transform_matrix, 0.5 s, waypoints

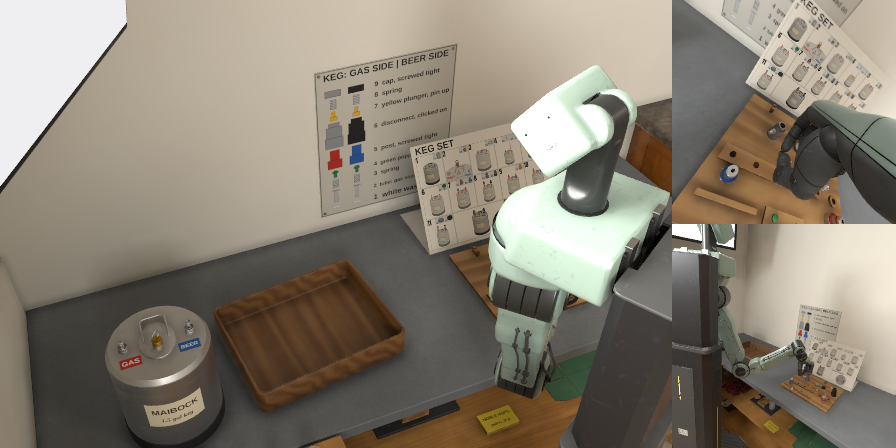R 299 -490 846, 0 0 -100, 82 -57 0, 0, tips 22 43 129, 25 66 131, 8 54 78, -13 51 69. Base. Camera -234 819 2115, 51 -58 -64, -76 -64 -3
matrix: 0.574 0.819 -0.004 0.299 0.819 -0.574 -0.005 -0.490 -0.006 -0.001 -1.000 0.846; gripper: 0.000; thumb: 0.022 0.043 0.129; index: 0.025 0.066 0.131; middle: 0.008 0.054 0.078; ring: -0.013 0.051 0.069
base: 0.000 0.000 0.000

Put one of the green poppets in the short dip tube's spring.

matrix: 0.590 0.807 0.001 0.466 0.807 -0.590 0.002 -0.407 0.002 0.000 -1.000 0.904; thumb: 0.023 0.047 0.127; index: 0.025 0.062 0.129; middle: 0.008 0.053 0.079; ring: -0.013 0.050 0.069
